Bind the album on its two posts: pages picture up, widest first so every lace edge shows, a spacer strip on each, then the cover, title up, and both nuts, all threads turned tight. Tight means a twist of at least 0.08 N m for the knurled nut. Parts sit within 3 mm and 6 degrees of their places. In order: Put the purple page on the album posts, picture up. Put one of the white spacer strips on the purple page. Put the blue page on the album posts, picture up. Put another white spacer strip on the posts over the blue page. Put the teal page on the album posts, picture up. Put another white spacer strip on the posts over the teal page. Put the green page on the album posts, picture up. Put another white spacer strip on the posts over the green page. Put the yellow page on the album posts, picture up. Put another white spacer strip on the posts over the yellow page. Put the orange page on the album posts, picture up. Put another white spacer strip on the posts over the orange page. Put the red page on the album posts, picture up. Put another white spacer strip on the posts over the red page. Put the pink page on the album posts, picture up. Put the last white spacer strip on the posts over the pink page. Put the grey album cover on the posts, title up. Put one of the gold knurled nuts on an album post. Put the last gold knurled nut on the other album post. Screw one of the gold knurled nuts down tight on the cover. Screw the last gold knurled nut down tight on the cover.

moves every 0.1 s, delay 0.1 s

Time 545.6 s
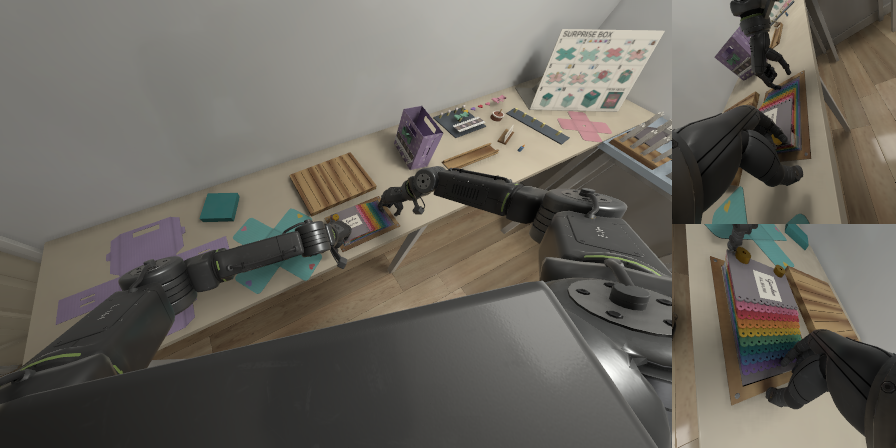C561 R546669354511599494409513540021t513516604i512563605m505537562r491533556l482533550e600587296 L504661321501600500441500419024t513487604i512437606m505464563r492466556l482467550e421608274 E488560

L493500504
Ri500503501 L492500504e495495503
R500504499 L492499505i498492500
L494499507
Ri500503501 L495499508i498491501
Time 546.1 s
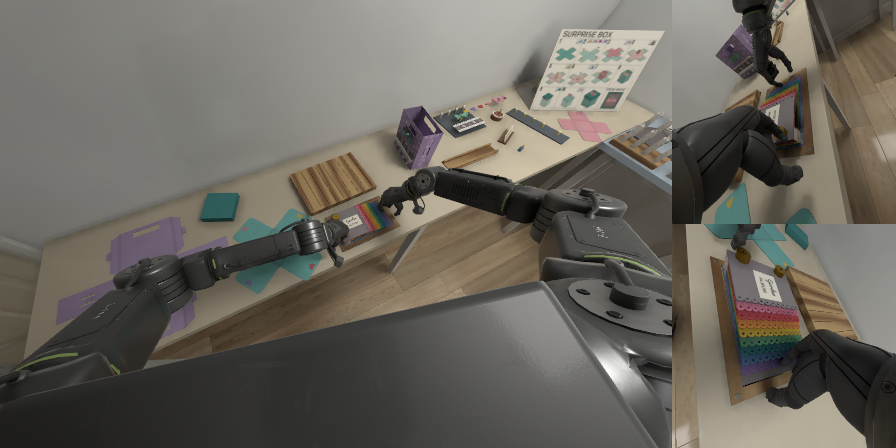C561 R546669354511599494409513540021t513516604i512563605m505537562r491533556l482533550e600587296 L502661322501600500441500419024t513487604i513438605m505464563r492466556l482467550e419607274 E488560

L496500509i498490501
L498500509i498488501
L501500509i498487500
L504500509i498486500
R501505498 L505500508i499489500
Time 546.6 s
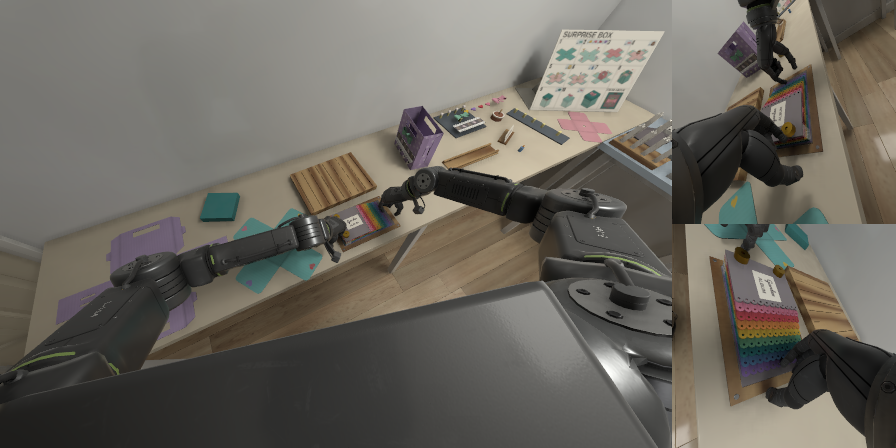C561 R547669354512599494409513540021t513516604i513561606m506537562r492533556l482533550e600587296 L501661325500600500441500419025t513487604i512434605m505464562r492466556l482467550e419606275 E488560

L507500506i500499500
Ri499505500 L508499504i501504500
R501504498i499505500 L508499503
Ri499505500 L507499502i501504500
L507499500
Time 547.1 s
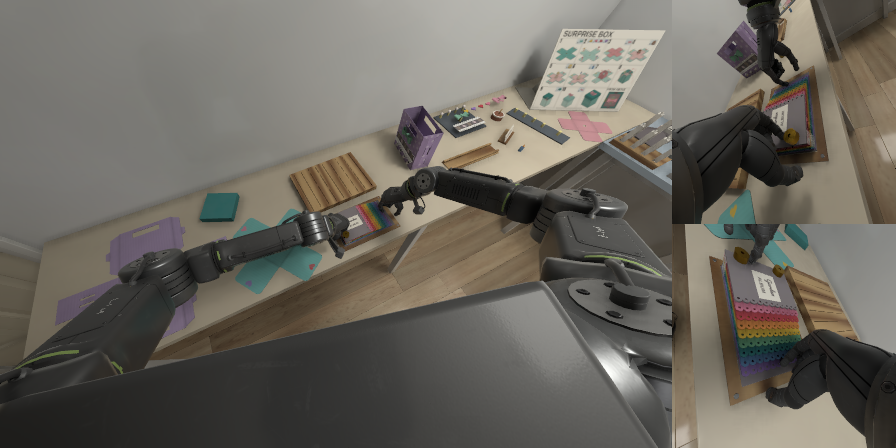C561 R546669354511599494409513540021t513516604i513562605m506537562r492533556l482533550e600587295 L503662327500600500441500419027t513487604i512432605m505464562r492466556l482467550e422606276 E488560

L508499498
Ri499505501 L508499496
L507499495
L506500494
L504500493
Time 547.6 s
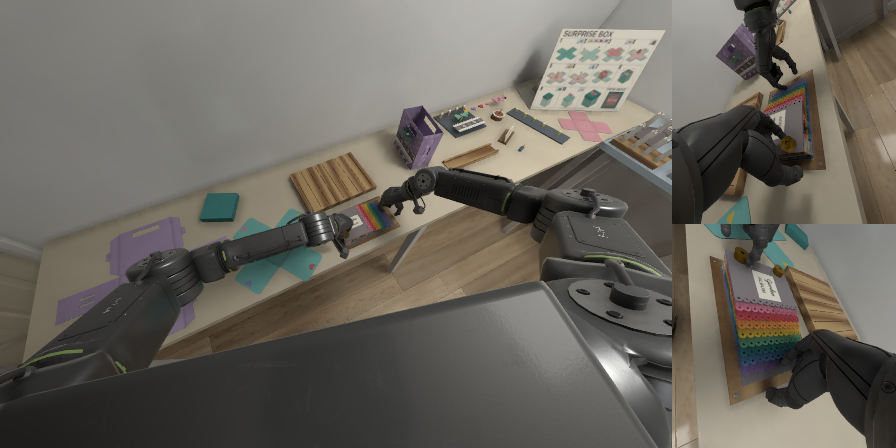C561 R546669354511599494409513540021t513516604i513563605m506537562r492533556l481533550e600587295 L506661326500600500441500419027t513487604i512431606m505464563r492466556l482467550e424606277 E488560

L503500492i500503500
Ri498505500 L502500491
L500500491
L498500492
L496500492
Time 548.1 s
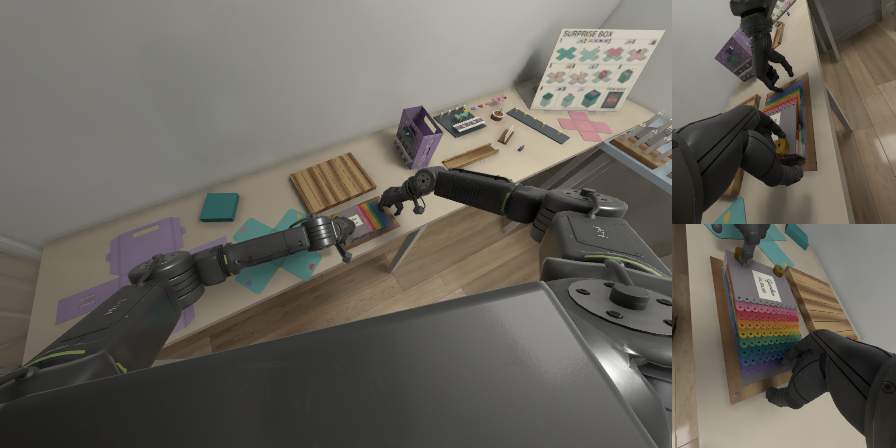C561 R546669354511599494409513539022t513516604i513563605m506537562r492533556l482533550e600587296 L507661324501600500441501419028t513487604i512430606m505464563r492466556l482467550e424607276 E488560

L494500493
Ri498504501 L493500494
L492500496
L491500497
L490500499
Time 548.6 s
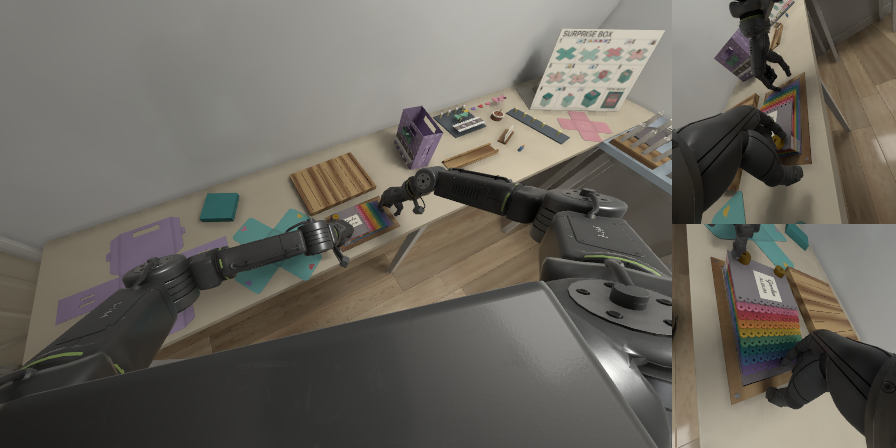C561 R546669354511599494409513539022t513516604i512563605m506537562r492533556l482533550e600587296 L505661321501600500441501419027t513487604i513431606m505464563r492466556l482467550e422608275 E488560

R500504499 L490500502
L490500504
Ri499503500 L490500505
Ri499502500 L491500507i498498500
L494500508
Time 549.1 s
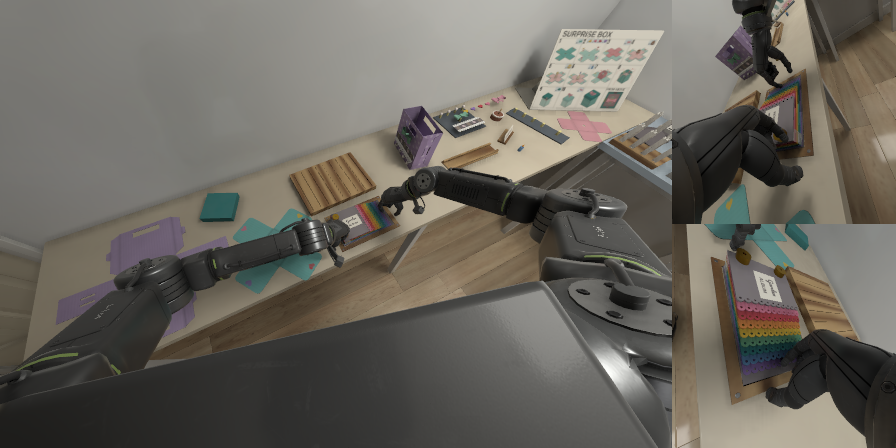C561 R546669354511599494409513540022t513516604i512563606m506536562r492533556l481533550e600587296 L502661322501600500441500419024t513487604i514438605m505464563r492466556l482467550e419607274 E488560

L495500508
L497500508
R501504499 L499500508
L501500508i498492500
R501505499 L503500508i498490500
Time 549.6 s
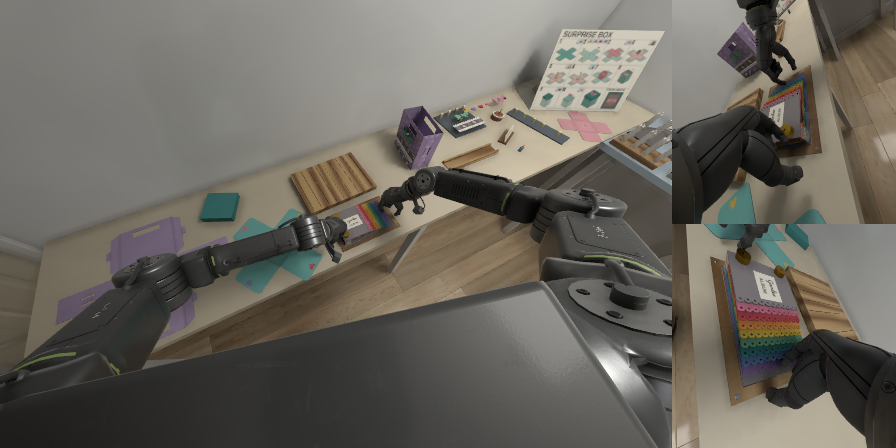C561 R546669354511599494409513539021t513516604i512562605m505537562r491533556l482533550e600587296 L501661324500600500441500419022t513487604i514442605m505464563r492466556l482467550e419606275 E488560

Ri500504501 L505500507i498488500
L507499506i499487501
L508499505i499488501
L508499503i500492500
Ri501505500 L508500501i501497500
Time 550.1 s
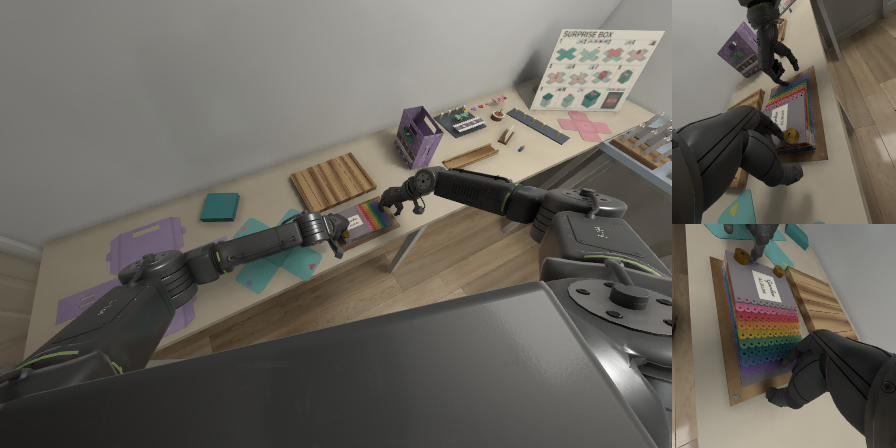C561 R546669354511599494409512540021t513516604i512562605m505537562r491533556l482533550e600587296 L503661327501600500441500419028t513487604i511429605m505464563r492466556l482467550e421606276 E488560

R501504498 L507500500i501503500
L507500498i501506500
Ri500504501 L506499497i501506500
L505499495e503499503
L504499493i500504500
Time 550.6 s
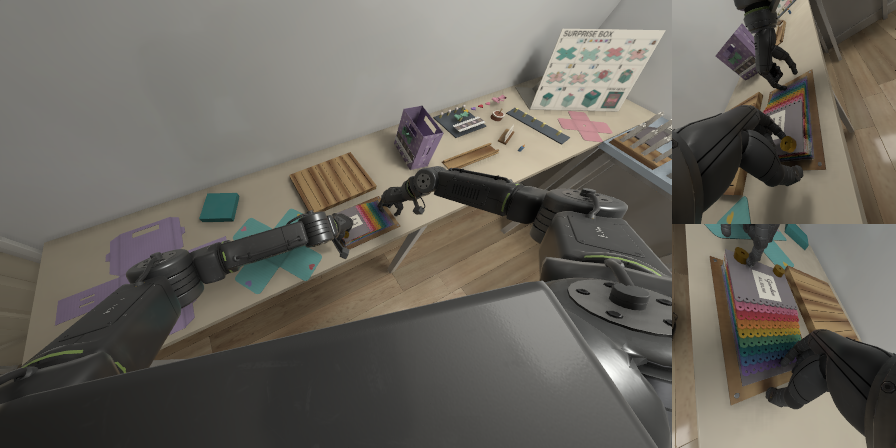C561 R546669354511599494409513540021t513516604i513563605m505537562r491533556l482533550e600587295 L506661326500600500441500419027t513487604i512432605m505464563r492466556l482467550e424607276 E488560

L503500493i500504500
Ri500504501 L502500493
L500500492i501505500
L498500492i501506500
L497500491i501507500
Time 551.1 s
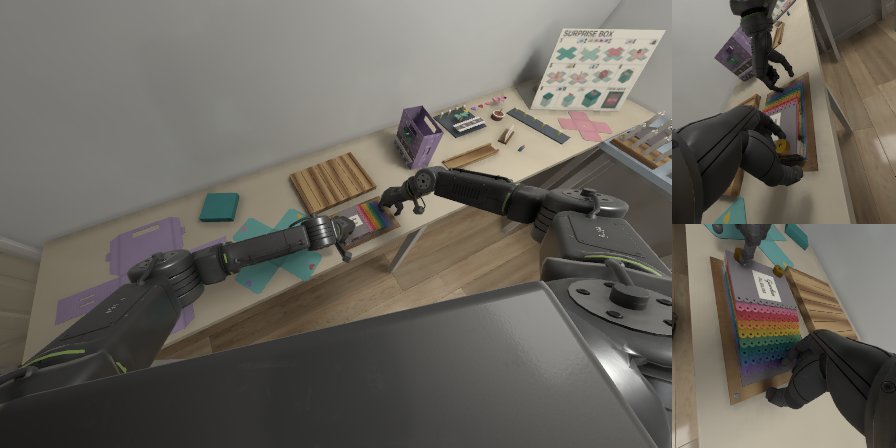C561 R546669354511599494409512540021t513516604i513563605m505537562r491533556l482533550e600586295 L507661324500600500441501419027t513487604i512431605m505464563r492466556l482467550e424607276 E488560

L495500492
L493500494i500508499
L492500495
L492500496i499505499
L492500498
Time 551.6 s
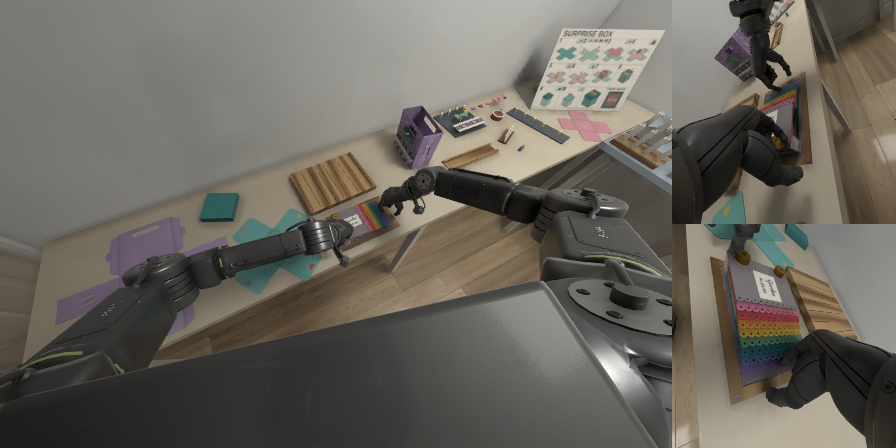C561 R546668354511599494409512540022t513516604i513563606m505537562r491533556l482533550e600587296 L505661321501600500441501419024t513487604i514438605m505464563r492466556l482467550e422607275 E488560

L491500500i499501500
L491500502i499500500
L491500503i499498500
Ri500503500 L493499504i499497501
L495499505i499496501
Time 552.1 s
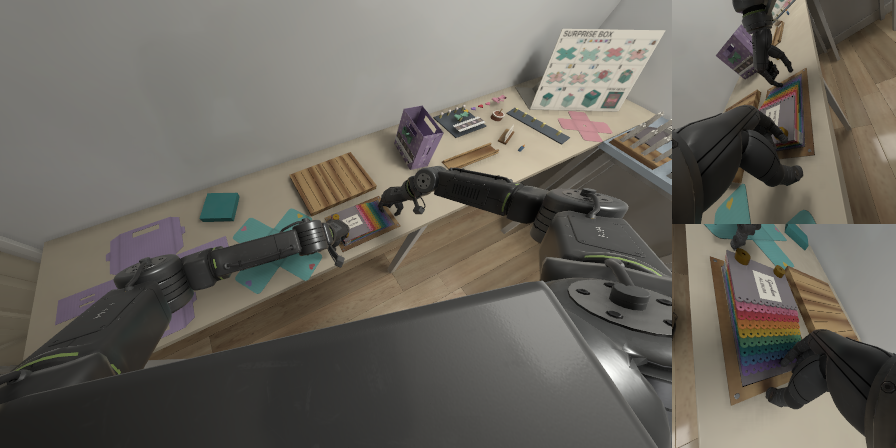C561 R546669354511599494409513540021t513516604i513563605m505537562r491533556l482533550e600587296 L503661322501600500441500419023t513487604i513439605m505464563r492466556l482467550e420607274 E488560

L496500506
Ri500503501 L496500507i499494500
L498500508i499493500
R500505499 L500500508i498491500
L502500508i498489501
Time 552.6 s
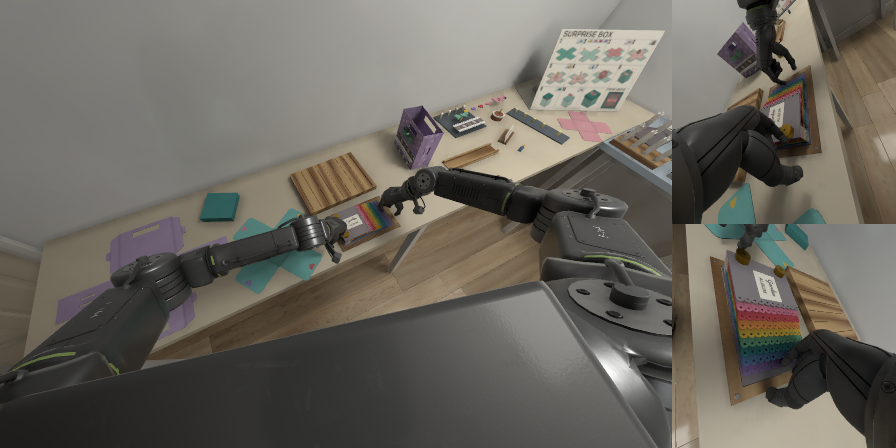C561 R546669354511599494409513540021t513516604i512562605m505537562r491533556l482533550e600587296 L501661324500600500441500419022t513487604i513441605m505464563r492466556l482467550e419606275 E488560

R501505498 L504500507i499488501
R501504498 L506500506i500488501
L508500504
L509500503
Ri501505501 L508500501
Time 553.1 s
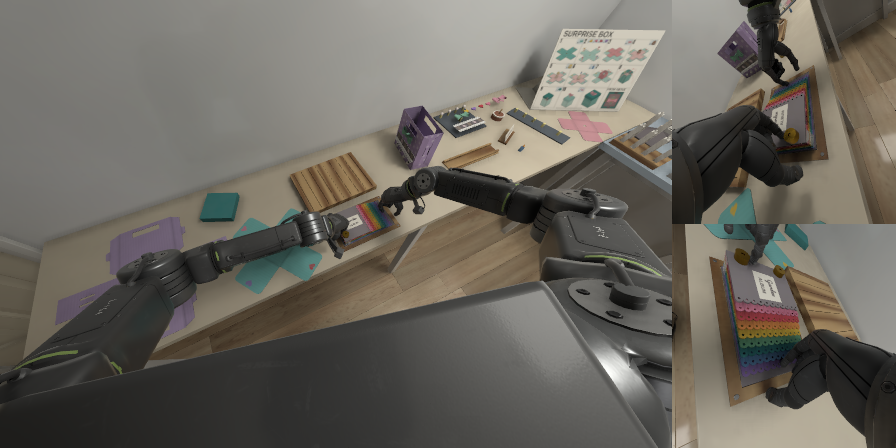C561 R546669354511599494409513540021t513516604i513562605m505537562r491533556l482533550e600587296 L503661327501600500441500419028t513487604i512428606m505464563r492466556l482467550e421606276 E488560

L506500500i501505500
L506499498i501506499
R501505498i500504500 L506499497
L506499496i500505500
R501504498 L505500494i500504500
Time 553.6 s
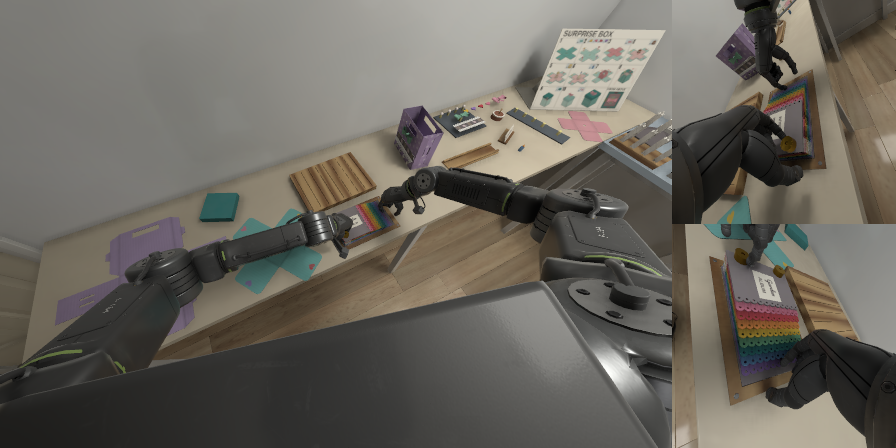C561 R546669354511599494409512540021t513516604i513562605m505537562r491533556l482533550e600587295 L506661327500600500441500419027t513487604i513432605m505464563r492466556l482467550e423606276 E488560

L503500493i500504500
L503500492i501504500
L501500492i501505500
L499500492i501506500
L497500492
